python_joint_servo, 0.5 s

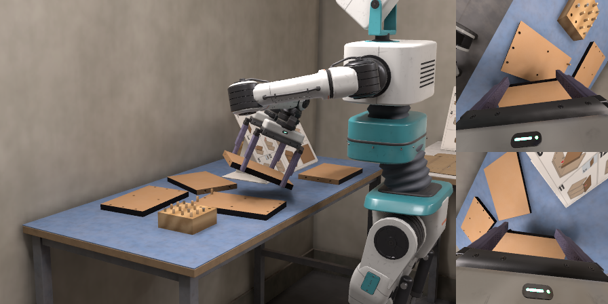R joints 72 25 -84 103 57 -75 -50, 498 -9 101, 33 22 -92, -72 -57 -39, 128. L joints 80 28 -99 125 58 -101 46, 386 136 97, 31 25 -92, 72 57 40, 128. Torso joints 380. Base. Camera -519 1967 605, 48 -85 -21, -87 -49 0
right.servo_j([1.254, 0.433, -1.468, 1.792, 1.001, -1.309, -0.865])
right.gripper.move(0.128)
left.servo_j([1.392, 0.490, -1.725, 2.178, 1.019, -1.766, 0.803])
left.gripper.move(0.128)
torso.move(0.380)
base.move(0.000, 0.000, 0.000)

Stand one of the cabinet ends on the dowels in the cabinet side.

right.servo_j([1.149, 0.358, -1.492, 1.932, 0.475, -1.299, -0.397])
left.servo_j([1.502, 0.636, -1.949, 2.319, 0.574, -1.720, 0.610])
torso.move(0.379)
